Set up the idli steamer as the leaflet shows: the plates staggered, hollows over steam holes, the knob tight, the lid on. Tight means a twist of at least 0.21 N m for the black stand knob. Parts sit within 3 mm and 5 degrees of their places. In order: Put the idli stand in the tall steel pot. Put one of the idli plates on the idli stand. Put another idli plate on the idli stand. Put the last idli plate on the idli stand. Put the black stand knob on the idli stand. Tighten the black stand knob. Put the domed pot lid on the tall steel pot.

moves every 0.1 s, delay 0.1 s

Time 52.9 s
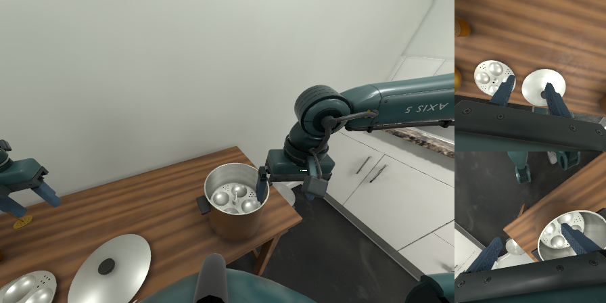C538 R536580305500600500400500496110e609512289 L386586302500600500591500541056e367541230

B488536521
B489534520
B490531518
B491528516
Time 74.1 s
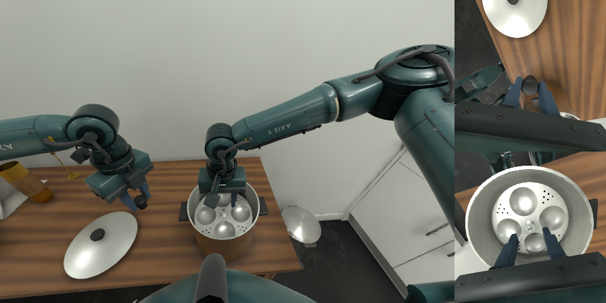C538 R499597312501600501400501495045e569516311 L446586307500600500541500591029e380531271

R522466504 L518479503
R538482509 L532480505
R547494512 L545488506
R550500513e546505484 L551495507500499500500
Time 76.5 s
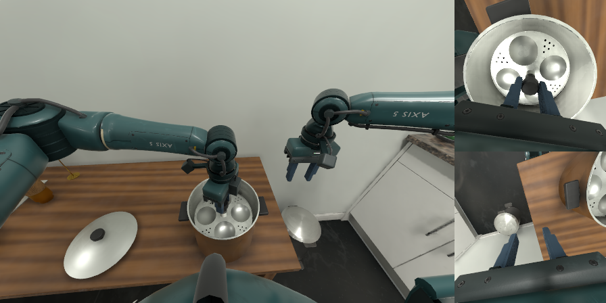C538 R554587326500600500400500495045e617520285 L499601313501600500540499592029e425532303

L500501500500504500500
L500500500500524500500
L500501500500546500500
L500501500501557500500
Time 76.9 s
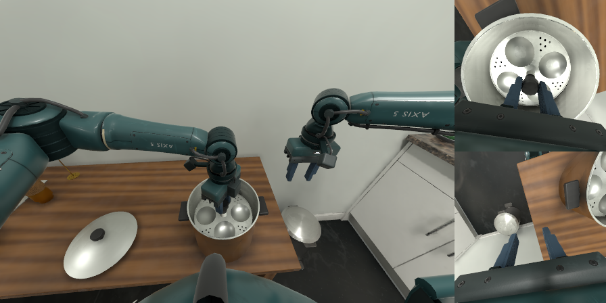C538 R554587326500600500400500495045e617520285 L499601313501600500567499574029e425533304

L500501500501560500500
L500501500500561500500
L500501500500560500500
L500501500500560499500
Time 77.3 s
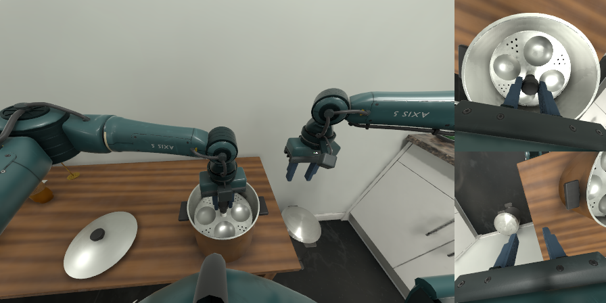C538 R554587326500600500400500495045e617520285 L499601313500600500600500495029e425535304

L501501500500560499500e499501500
L501501500500561499500
L501501500500561499500
L501501500500559499500
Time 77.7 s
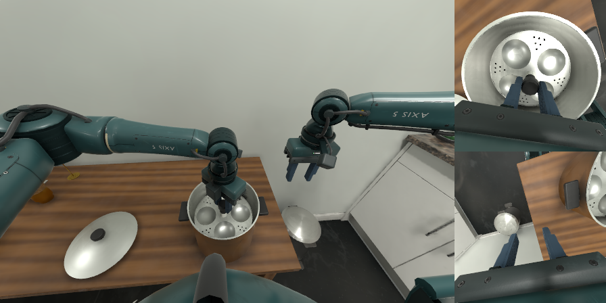C538 R554587326500600500400500495045e617520285 L500601313500600500561500420029e426535304

L501501499500560499500
L501501499500561499500
L501501499499561499500
L500501499499560499500
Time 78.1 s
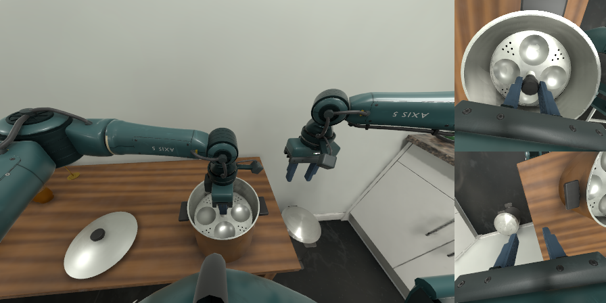C538 R554587326500600500400500495045e617520285 L500601313500600501478501403029e425537304

L500501499499559499500
L500501499499560500500e500501500
L500501499499560500500
L500501499499560500500
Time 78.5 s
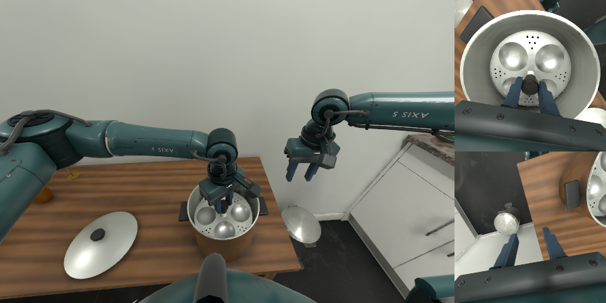C538 R554587326500600500400500495045e617520285 L500601313501600501417501444029e425538304

L500501499499560500500
L500501499499561500500
L500501499499560500500
L500501499499560500500
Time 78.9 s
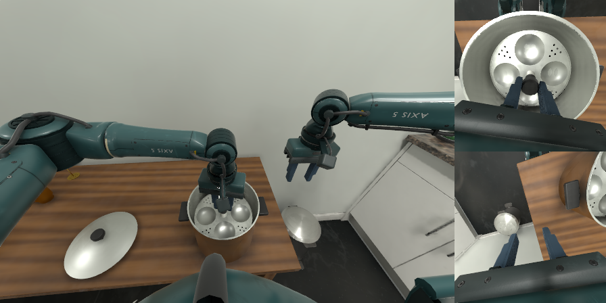C538 R554587326500600500400500495045e617520285 L499601313501600501407501538029e424539304

L500501499500557500500e501498500
L500501499500537500500
hold
R500500500
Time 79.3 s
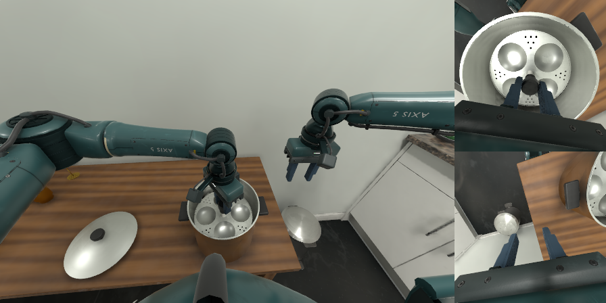C538 R554587326500600500400500495045e617520285 L499601313501600501440500580029e424538304

hold
L500501499500500501512
hold
L500500500500500500500
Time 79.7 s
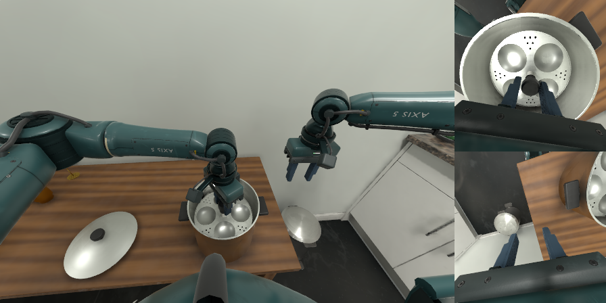C538 R554587326500600500400500495045e617520285 L499601313501600500441500580041e425538304

hold
L500499501500496500500
L500500500500475500500
L500500500500453500500
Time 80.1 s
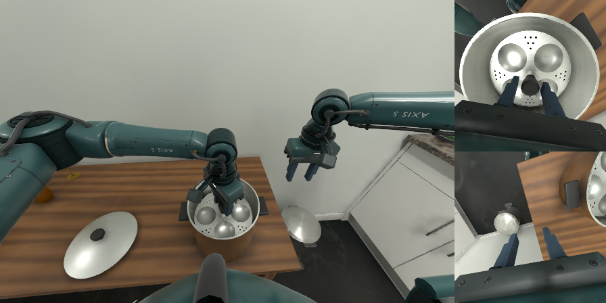C538 R554587326500600500400500495045e617520285 L499601313501600500430500571041e425538304

L500500500500442500500
L500500500500440500500
L500500500500440500500
L500500500500440500500
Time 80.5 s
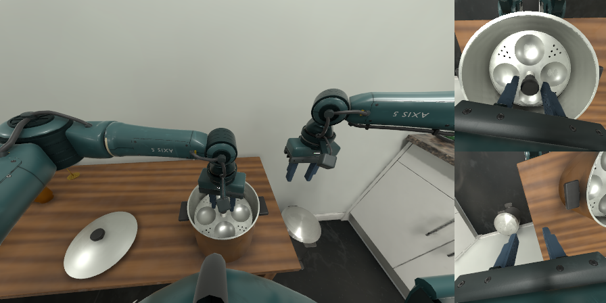C538 R554587326500600500400500495045e617520285 L499601313501600500400501505041e425538304

L500500500500440500500e501496500
L500500500500440500500
L500500500500440500500
L500500500500440500500
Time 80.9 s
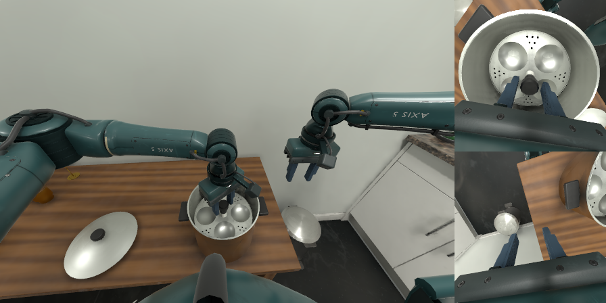C538 R554587326500600500400500495045e617520285 L499601313501600500440501420041e425537304

L500500501500439500500
L500500501500440500500
L501500500500441500500e501497500
L500500500500441500500
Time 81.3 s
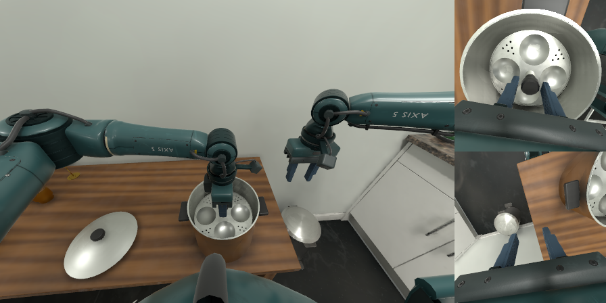C538 R554587326500600500400500495045e617520285 L499601313501600500512500401041e425537304

L500500500500440500500
L500500500500439500500
L500500500500440500500
L500500500500440500500e502495500
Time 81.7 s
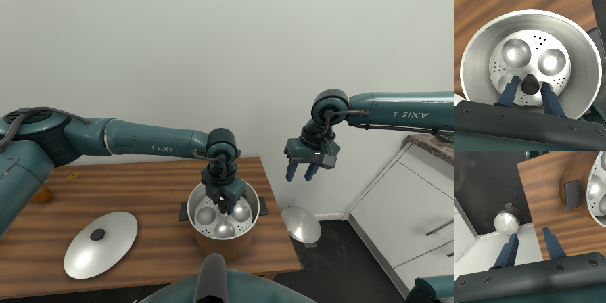C538 R554587326500600500400500495045e617520285 L499601313501600500584499445041e425536304

L500500500500440500500
L500500500500440501500
L500500500500440500500
L500500500500440500500
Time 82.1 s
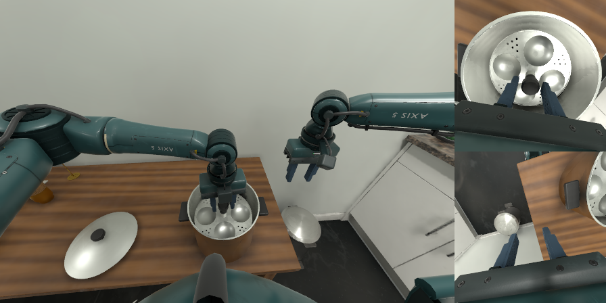C538 R554587326500600500400500495045e617520285 L499602313501600500592499540041e425535304

L500500500500440500500e502496500
L500500500500444500460
L500500500500465500460
L500500500499486500460
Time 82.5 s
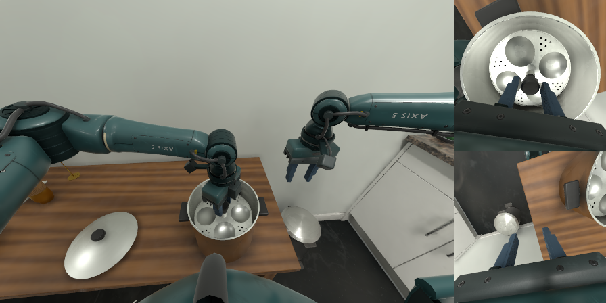C538 R554588326500600500400500495045e617521285 L499602313501600501542499591031e425534304

hold
hold
hold
L500500500500504500500
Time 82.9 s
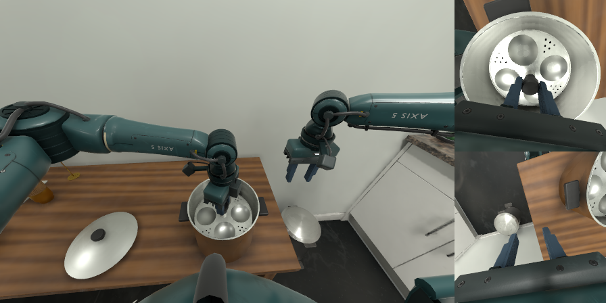C538 R554588326500600500400500495045e617521285 L500602313501600501540499592029e426534304

L500500500500524500500
L500500500500546500500
L500500500500558500500
L500500500500561500500
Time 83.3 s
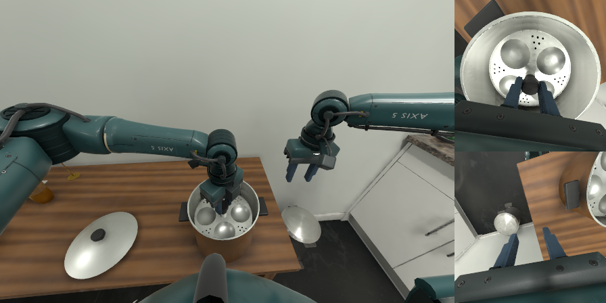C538 R554588326500600500400500495045e617521285 L500602313501600500582499558029e425535304

L500500500500561500500
L500500500500560500500
L500500500500560500500e501500500
L500500500500560500500
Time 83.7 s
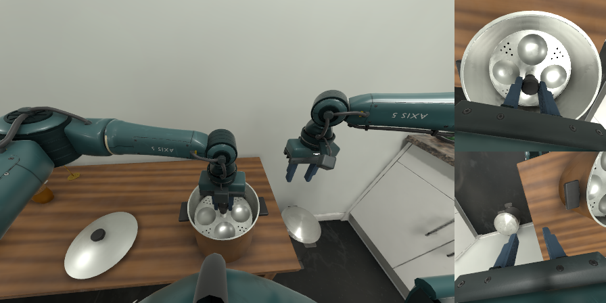C538 R554587326500600500400500495045e617520285 L500602313501600500597499474029e425536304

L500500500500560500500
L500500500500561500500
L500500500500561500500
L501500500500560500500
